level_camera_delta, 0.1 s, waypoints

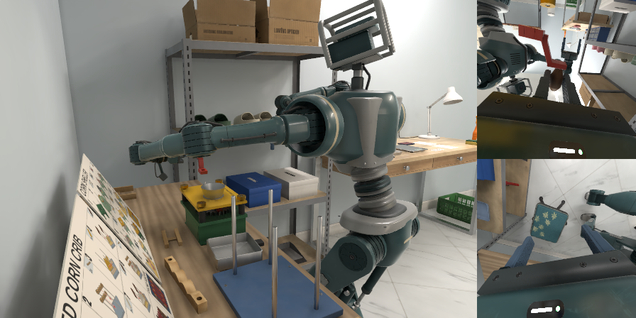R 198 264 1384, 0 100 1, 83 0 -56, 94. L -149 210 1086, 88 5 47, -46 -14 87, 23. Base. Camera 455, 0 22 98, 100 2 0

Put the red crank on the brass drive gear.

R500500500499500501500 L504519489490499487477 B500500500
